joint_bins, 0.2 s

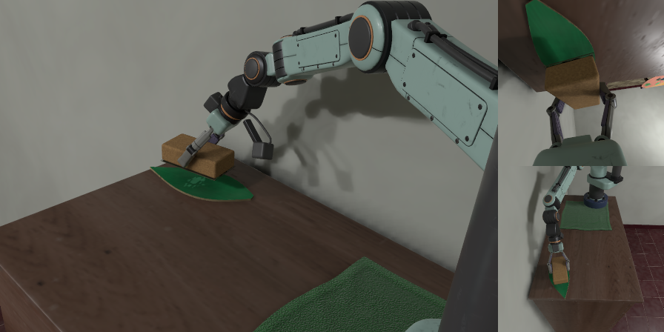R joints -20 74 2 47 -22 28 -22, 549 304 63, 30 49 -82, -85 53 0, 55. Camera -263 243 484, 88 -3 -48, 0 -100 5

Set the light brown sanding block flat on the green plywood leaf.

128 130 128 125 129 129 129 126
